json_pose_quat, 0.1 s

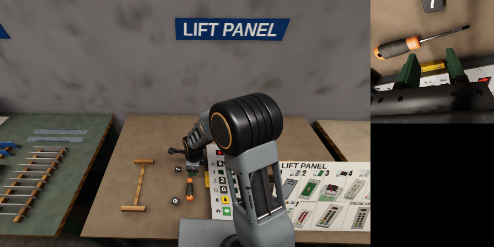R 399 150 77, 1 -1 -100, 100 -8 1, 46. Base. Camera 21 170 758, 70 3 -72, 4 -100 0
{"arm": {"position": [0.399, 0.150, 0.077], "rotation": [0.005, 0.734, 0.679, 0.001], "gripper": 0.046}, "base": [0.000, 0.000, 0.000]}

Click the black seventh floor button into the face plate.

{"arm": {"position": [0.413, 0.202, 0.074], "rotation": [0.001, 0.745, 0.667, 0.003]}}
